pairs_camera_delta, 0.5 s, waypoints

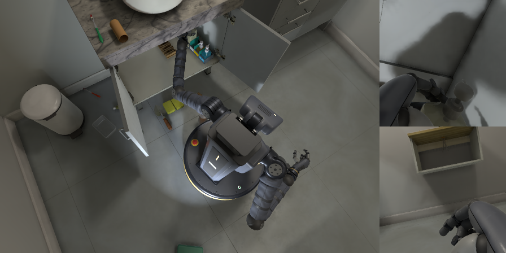R 701 158 1371, 19 -67 72, 89 -20 -42, 22, tips 14 22 124, 15 73 125, 6 44 74, -10 40 66, -21 39 59. L 8 -697 1561, 62 -41 67, 65 75 -14, 58, tips 14 -9 124, 23 -79 125, 6 -85 125, -10 -43 56, -22 -42 51. Base. Camera 1621, 1 -33 -94

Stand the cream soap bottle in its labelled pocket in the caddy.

R: position x=+0 y=+0 z=+0 rotation rx=+0.0 ry=+0.0 rz=+0.0 grip=-1 thumb thumb_x=+0 thumb_y=+0 thumb_z=+0 index index_x=+0 index_y=+0 index_z=+0 middle middle_x=+0 middle_y=-1 middle_z=+0 ring ring_x=+0 ring_y=+0 ring_z=+0 little little_x=-1 little_y=+0 little_z=+0 | L: position x=+0 y=+11 z=+31 rotation rx=-0.2 ry=-0.1 rz=+0.0 grip=-15 thumb thumb_x=+4 thumb_y=-19 thumb_z=-2 index index_x=-1 index_y=+4 index_z=+0 middle middle_x=+1 middle_y=+14 middle_z=-3 ring ring_x=+0 ring_y=+0 ring_z=+0 little little_x=+0 little_y=+0 little_z=+0
